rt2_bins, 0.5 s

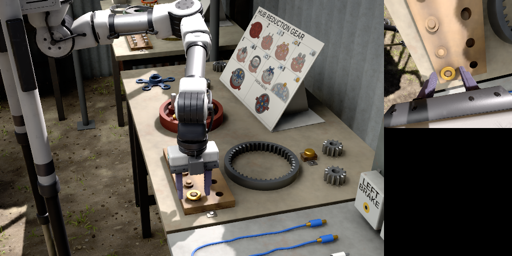R 392 -493 43, 0 -1 -100, 95 -31 1, 54. Base. Camera -37 -1267 726, 42 76 -50, 87 -49 -1

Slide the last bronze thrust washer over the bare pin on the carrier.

0 128 128 128 128 128 128 203 128 128 128
